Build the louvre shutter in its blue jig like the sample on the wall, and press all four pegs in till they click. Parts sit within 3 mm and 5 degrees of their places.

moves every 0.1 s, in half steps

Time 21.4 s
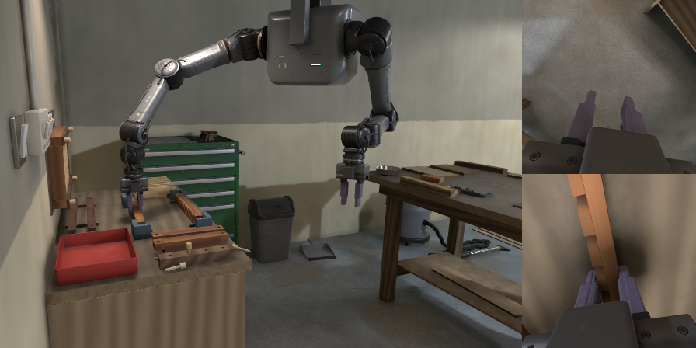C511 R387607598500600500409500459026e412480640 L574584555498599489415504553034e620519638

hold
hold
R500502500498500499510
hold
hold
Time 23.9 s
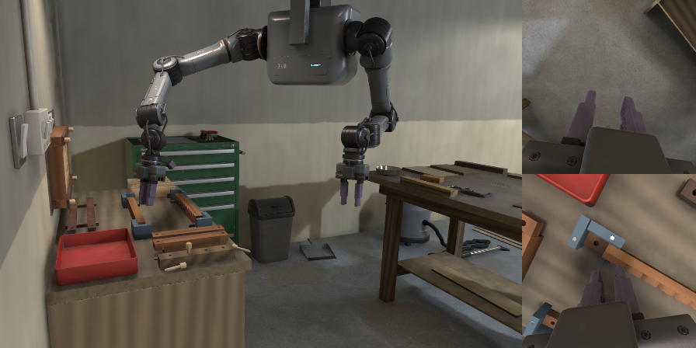C511 R407589565489597479411499545018e411478640 L574584555498599489415504553034e620520638

R511494479494516501500
R506498489498508499500
hold
hold
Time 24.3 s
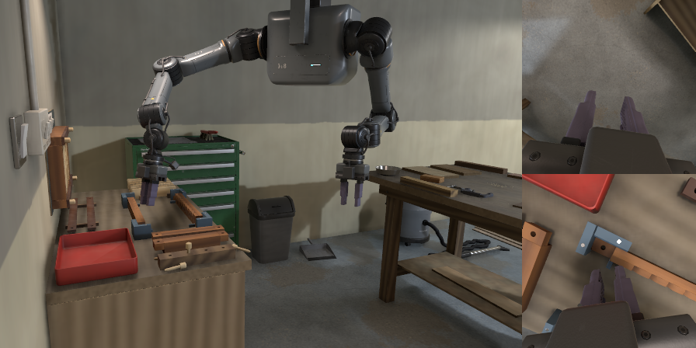C511 R408588562488597479413500550018e411478638 L574584555498599489415504553034e620519638

hold
B500500499
B500499493
B499497481
B498495468
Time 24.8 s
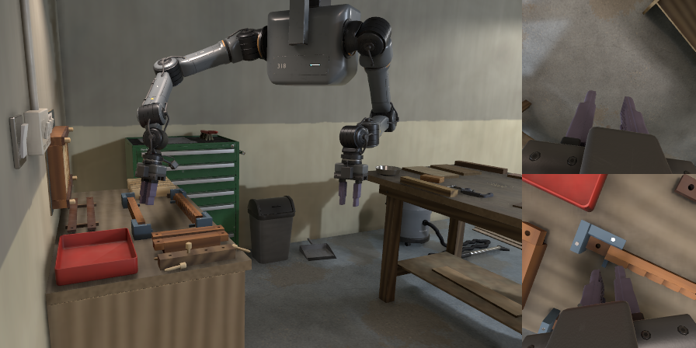C511 R406588566488597479415500552018e411478642 L572584554497599489417504556034e620519636

B497492456
B496491446
B496490438
B496489432
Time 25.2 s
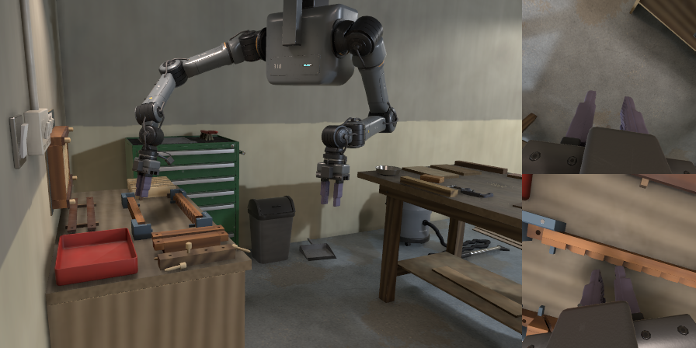C511 R395588589485597481423500563018e411478668 L558584555496599490425504566034e616520628

B496488428
B495488427
B495488429
B496489434
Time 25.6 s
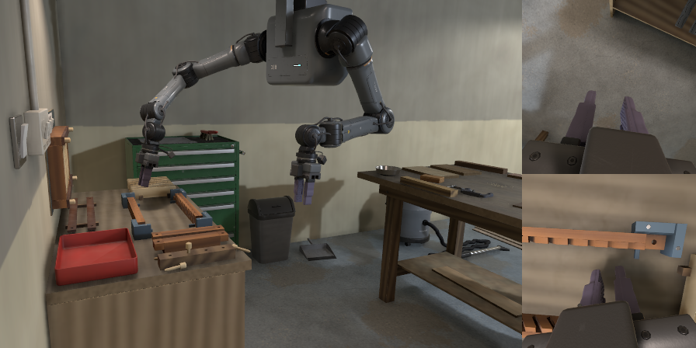C511 R384588634480597485441500581018e418478702 L534584560493599491444504583034e609520617

B496490440
B497492449
B498494459
B498495471
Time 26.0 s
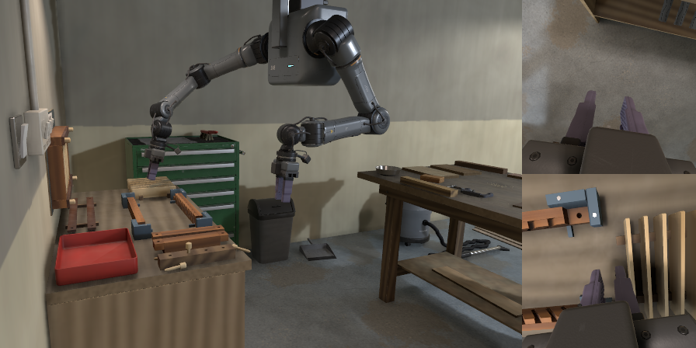C511 R384588663478597489455500589018e428478725 L519584566492599492458504591034e603520610

B499497484
hold
hold
hold
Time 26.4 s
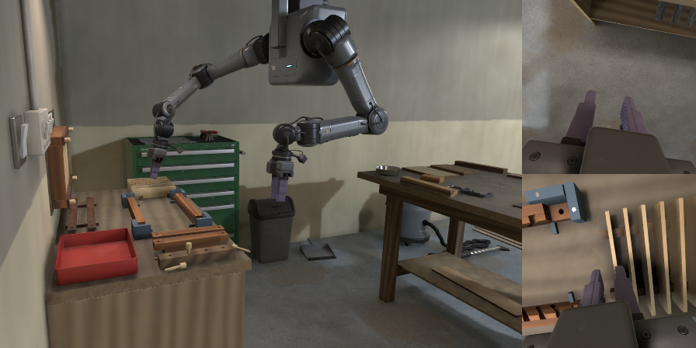C511 R384588668478597489457500590018e430478729 L516584567492599492461504592034e601519609

hold
hold
hold
R501518506500502500500
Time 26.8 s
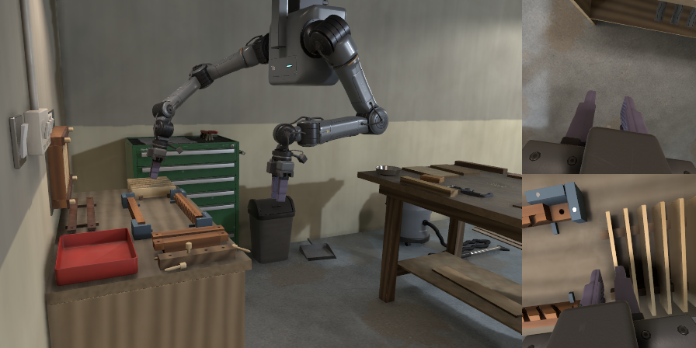C511 R384588668478597489457500590018e430478729 L516584567492599492461504592034e601519609

R502538514
R505552514500502500500
R503556510500502503500
R501546506
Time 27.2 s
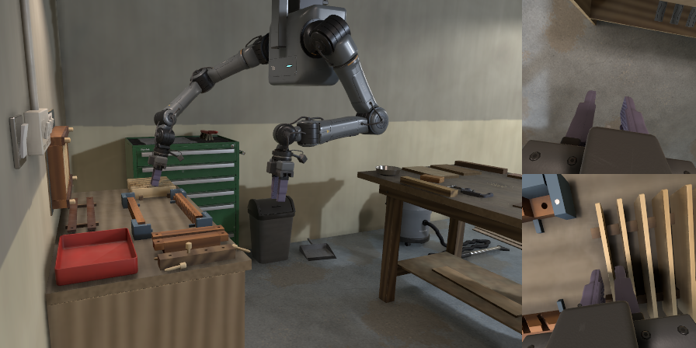C511 R384599671477597490459500591018e431484727 L516584567492599492461504592034e601519609

R500530503
R499514502
hold
hold
R500500500500500500482
